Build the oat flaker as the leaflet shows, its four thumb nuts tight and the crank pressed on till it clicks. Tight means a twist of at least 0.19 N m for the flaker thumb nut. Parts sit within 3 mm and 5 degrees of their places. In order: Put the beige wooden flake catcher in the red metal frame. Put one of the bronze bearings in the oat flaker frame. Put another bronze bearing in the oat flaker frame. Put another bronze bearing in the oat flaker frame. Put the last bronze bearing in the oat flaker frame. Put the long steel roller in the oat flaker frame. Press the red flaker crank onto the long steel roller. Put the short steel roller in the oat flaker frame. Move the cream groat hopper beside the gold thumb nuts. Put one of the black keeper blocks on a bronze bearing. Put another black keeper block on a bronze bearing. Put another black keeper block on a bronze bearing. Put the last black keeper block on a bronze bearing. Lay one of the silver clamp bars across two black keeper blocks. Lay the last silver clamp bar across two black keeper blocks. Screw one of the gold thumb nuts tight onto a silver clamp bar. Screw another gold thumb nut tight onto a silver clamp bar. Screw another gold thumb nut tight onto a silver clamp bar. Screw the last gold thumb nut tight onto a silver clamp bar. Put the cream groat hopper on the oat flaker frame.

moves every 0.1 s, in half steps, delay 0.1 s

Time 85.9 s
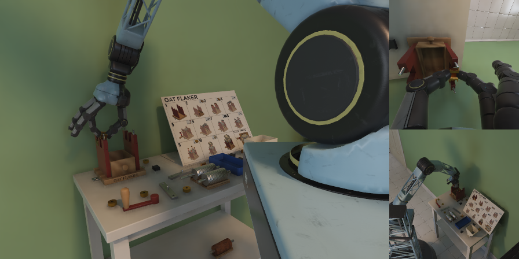C512 R421542461467594499421472445011t500481675i530594676m500516676r470594676e508405396

R493502497499498482500
R489502497498498473500
R488504500498496469500
R490504499499498471500
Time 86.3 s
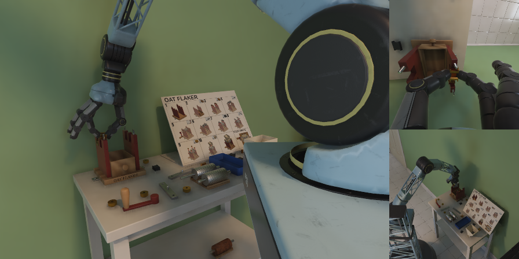C512 R420543460480598497419482444011t500481675i530594676m500516676r470594676e497409393

R493504500498500473500
R494504501499500479500
R496508500
R500510500500500496500
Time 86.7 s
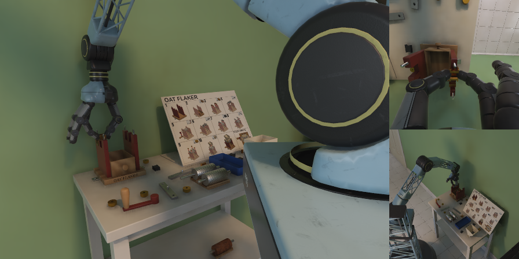C512 R419544460498600496418496444011t500481675i530594676m500516676r470594676e489413392

R502508499
R500510500500500500500
R502510499
R502510499
